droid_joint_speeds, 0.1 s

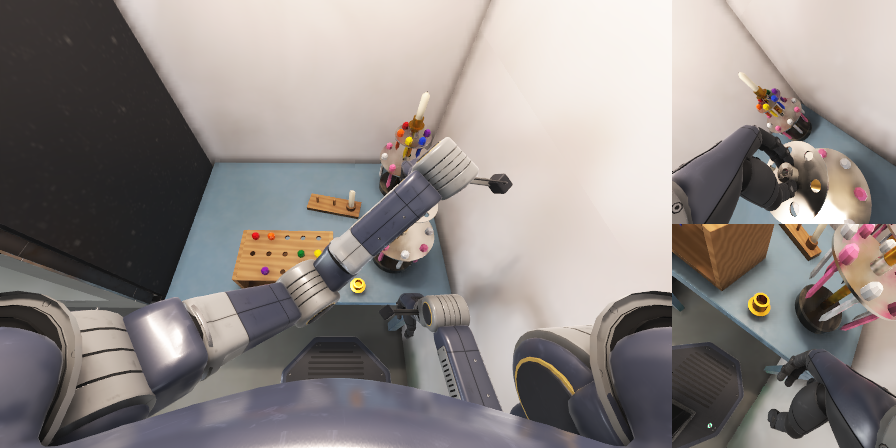R joints -4 -34 1 116 0 -69 4, 213 -191 63, -42 1 -91, 91 0 -42, 41, tips 15 19 124, 24 75 126, 7 74 125, -10 40 66, -22 39 60. L joints -49 49 -7 74 -19 -94 37, 457 -195 316, 0 0 -100, -98 21 0, 20, tips 14 -27 124, 24 -60 125, 6 -63 125, -10 -43 56, -22 -41 51. Torso joints 700. Base. Head 0 59. Camera 100 -2 786, 52 0 -86, 0 -100 0

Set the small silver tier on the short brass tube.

[0.00, 0.00, 0.00, 0.00, 0.00, 0.00, 0.00, 0.58, 0.000, 0.000, 0.000, 0.000, 0.000, 0.000, 0.000, 0.000, 0.000, 0.000, 0.000, 0.000, 0.000, 0.000, 0.000, -0.03, -0.18, 0.00, 0.18, -0.06, 0.11, 0.18, 0.95, 0.000, 0.000, 0.000, 0.000, 0.000, 0.000, 0.000, 0.000, 0.000, 0.000, 0.000, 0.000, 0.000, 0.000, 0.000, 0.000, 0.000, 0.000, 0.00, 0.00, 0.00]
